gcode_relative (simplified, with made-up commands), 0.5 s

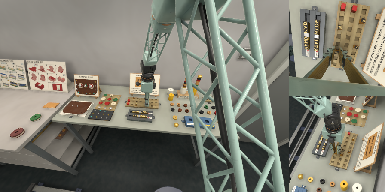R 686 265 48, 0 0 -100, 100 0 0, 16. Camera 65 219 660, 76 8 -65, 11 -99 0

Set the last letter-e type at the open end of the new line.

G91 G1 X-33.3 Y29.9 Z34.9 A0.0 B0.0 C0.0 S14.3
